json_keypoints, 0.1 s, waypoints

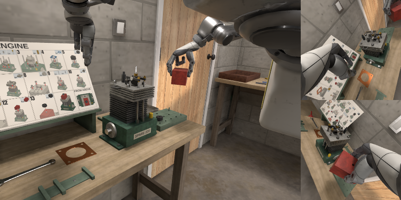R 544 -236 284, 0 0 -100, 87 49 0, 58, tips 13 14 134, 26 88 135, 7 88 135, -11 47 60. L 593 195 351, 0 0 -100, -81 58 0, 9, tips 16 -33 134, 17 -68 135, 7 -47 80, -11 -44 72. Base. Camera 42 512 422, 64 -71 -29, -73 -68 6
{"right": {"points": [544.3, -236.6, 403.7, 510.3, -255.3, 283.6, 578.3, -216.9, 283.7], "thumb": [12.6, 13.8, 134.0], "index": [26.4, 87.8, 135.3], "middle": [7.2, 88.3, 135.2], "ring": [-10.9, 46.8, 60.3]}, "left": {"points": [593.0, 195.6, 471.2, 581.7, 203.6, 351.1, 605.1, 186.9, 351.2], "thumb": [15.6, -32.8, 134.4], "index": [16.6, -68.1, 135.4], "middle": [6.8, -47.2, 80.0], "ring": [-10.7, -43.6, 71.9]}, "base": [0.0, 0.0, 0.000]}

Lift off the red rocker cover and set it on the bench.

{"right": {"points": [538.4, -251.3, 383.8, 509.1, -263.9, 263.7, 567.7, -237.5, 263.9], "thumb": [14.5, 43.6, 127.9], "index": [24.7, 72.3, 133.4], "middle": [6.9, 72.6, 132.0], "ring": [-11.6, 46.2, 60.1]}, "left": {"points": [593.3, 192.0, 471.2, 582.2, 200.0, 351.2, 605.2, 183.6, 351.3], "thumb": [15.4, -32.6, 134.4], "index": [16.4, -68.2, 135.4], "middle": [6.5, -47.2, 80.4], "ring": [-10.5, -43.2, 72.2]}, "base": [-0.2, -0.6, 0.000]}
